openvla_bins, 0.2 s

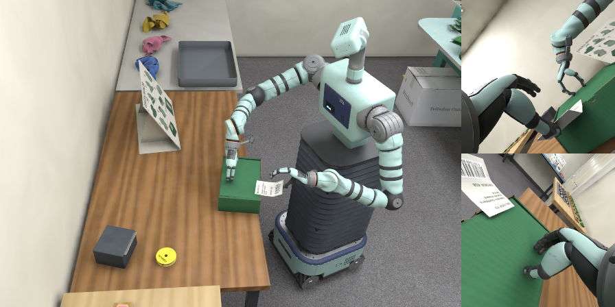R 4 90 1751, -5 76 64, -17 63 -76, 36, tips 13 15 104, 18 64 105, 4 63 105. L 184 107 1671, -84 41 34, 54 64 55, 72, tips 14 8 103, 18 -77 106, 3 -76 106. Base. Camera 1292, 4 -76 -65

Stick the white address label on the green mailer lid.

128 124 124 128 128 128 113 128 128 128 128 128 128 128 128 128 138 144 105 128 128 128 254 128 132 126 128 123 127 129 122 127 128 128 128
